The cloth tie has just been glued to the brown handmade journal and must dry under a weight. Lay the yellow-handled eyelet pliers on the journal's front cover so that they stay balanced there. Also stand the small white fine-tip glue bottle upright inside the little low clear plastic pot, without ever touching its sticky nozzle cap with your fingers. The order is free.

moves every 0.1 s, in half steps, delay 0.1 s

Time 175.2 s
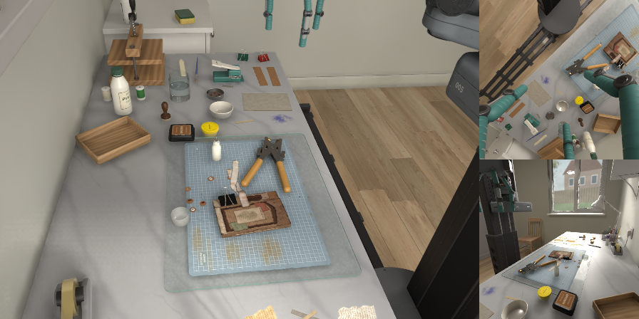C539 R540598498500600500513500401128e579492469

hold
R497510495500502500500
R494526487500506500500
R488548475500516500500
R482568464500524500500
R479580459500532500500
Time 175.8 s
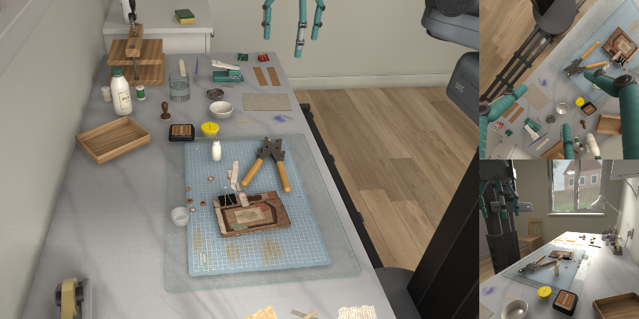C539 R538606495500600500505500400128e576494469

R480584456500538500500
R480584456501540502500
R480584456501542502500
R478584457501542502500
R479584459501540502500
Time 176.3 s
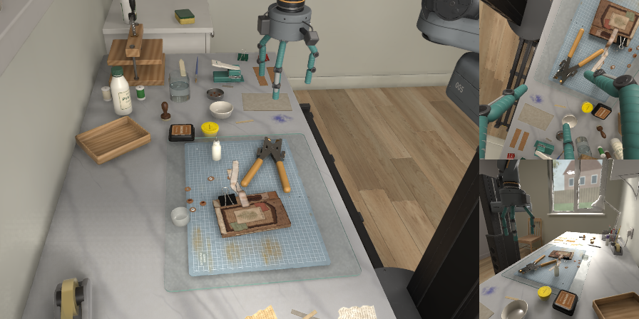C539 R532629483500600500469500405128e560503468

R482586464500540500500
R484588465500542500500
R485590471501538502500
R489590476501534502500
R493576486499526503500
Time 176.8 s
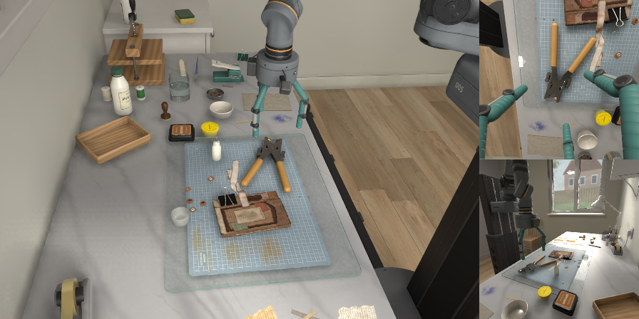C539 R528654474501600500436501423128e544521467

R495558493499516503500
R500534500501508502500
R500512500
hold
hold
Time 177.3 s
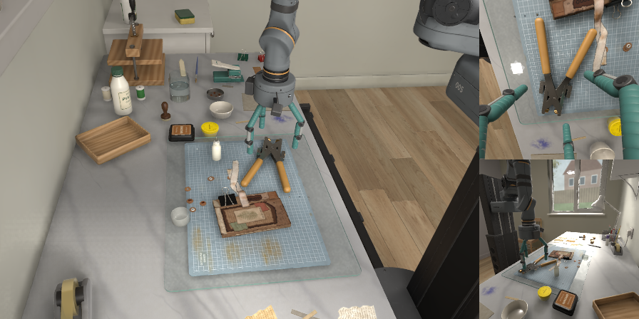C539 R527664472500600500428500431128e538533467

R500502500500500500495
R498514501
R498526501
R499532503
R499534503
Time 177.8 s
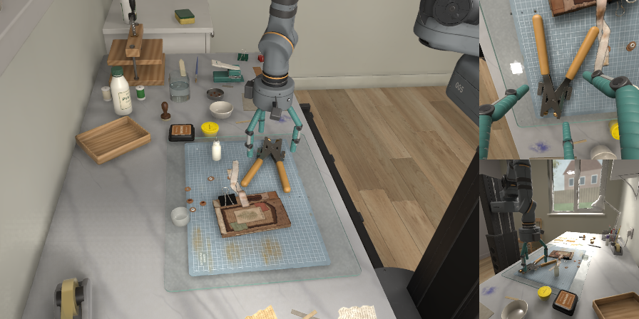C539 R527668472500600500428500431123e537536468

R499528503
R498522501
R500512500
hold
hold
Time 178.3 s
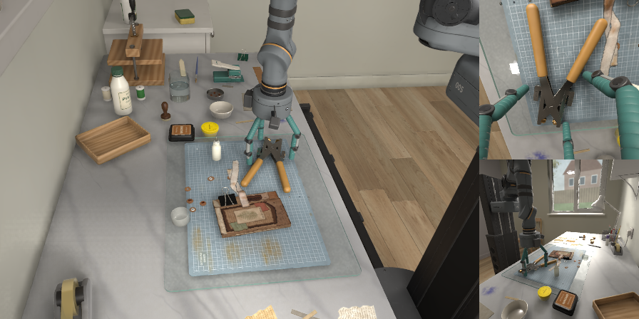C539 R527674473500600500428500431123e536542468

R500500500500500500473
R500500500
hold
hold
hold
hold
